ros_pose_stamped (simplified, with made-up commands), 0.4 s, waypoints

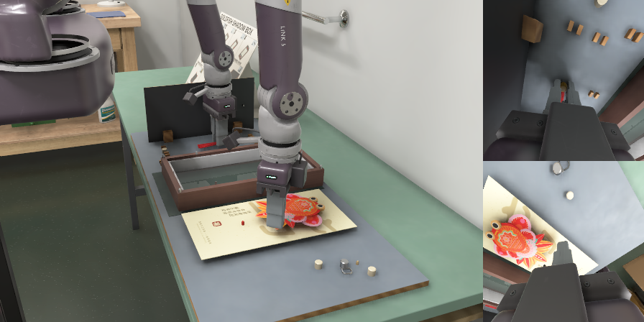R 385 -183 74, -2 0 -100, -60 -80 1, 0. L 427 292 28, 1 0 -100, 16 -99 0, 14. Base. Camera 100 -819 524, 30 85 -44, 94 -33 0
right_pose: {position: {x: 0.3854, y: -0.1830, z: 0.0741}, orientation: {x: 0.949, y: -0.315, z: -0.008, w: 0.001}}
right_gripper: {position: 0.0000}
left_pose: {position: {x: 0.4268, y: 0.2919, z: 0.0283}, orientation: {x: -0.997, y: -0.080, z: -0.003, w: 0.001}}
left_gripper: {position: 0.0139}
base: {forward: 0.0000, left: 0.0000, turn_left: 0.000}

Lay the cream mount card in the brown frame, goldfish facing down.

right_pose: {position: {x: 0.3853, y: -0.1828, z: 0.0741}, orientation: {x: 0.949, y: -0.315, z: -0.008, w: 0.001}}
left_pose: {position: {x: 0.4261, y: 0.2915, z: 0.0428}, orientation: {x: -0.997, y: -0.080, z: -0.003, w: 0.001}}
left_gripper: {position: 0.0000}
